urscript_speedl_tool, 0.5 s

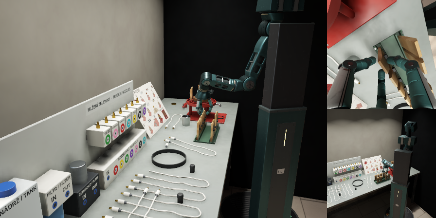R 256 530 1681, 6 100 -2, 21 -3 -98, 31, tips 0 -24 152, 21 12 153, -21 12 152. Base. Camera 637, 0 29 96, 100 1 0

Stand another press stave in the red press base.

speedl(in_tool([-0.001, -0.001, 0.003, 0.00, 0.00, 0.00]), a=5)
rq_move(225)
set_thumb([0.000, 0.004, 0.000])
set_index([-0.005, -0.001, 0.000])
set_middle([0.002, -0.003, 0.000])
set_base([0.000, 0.000, 0.000])
